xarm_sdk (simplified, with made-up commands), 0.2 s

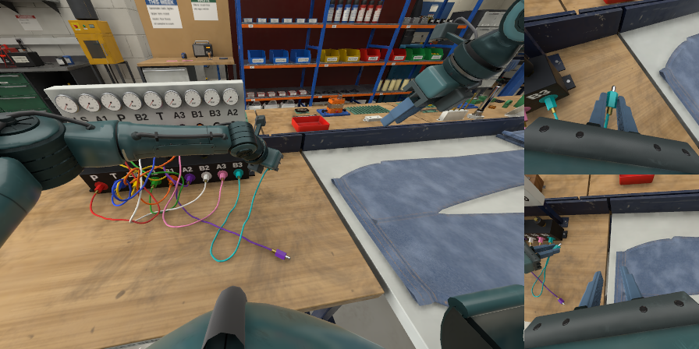R 459 -372 301, 51 13 -85, 25 -97 1, 32. L 559 -108 125, 52 -44 -74, -63 -77 1, 18. Base. Camera 114 -13 456, 77 -11 -63, -15 -99 0
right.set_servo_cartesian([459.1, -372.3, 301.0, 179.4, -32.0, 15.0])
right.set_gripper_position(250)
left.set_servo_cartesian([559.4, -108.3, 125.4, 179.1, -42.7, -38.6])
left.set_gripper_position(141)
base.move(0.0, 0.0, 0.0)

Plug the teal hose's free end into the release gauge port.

right.set_servo_cartesian([459.2, -372.3, 300.9, 179.4, -31.9, 15.0])
left.set_servo_cartesian([583.3, -67.4, 167.1, 179.1, -42.7, -29.1])
left.set_gripper_position(0)
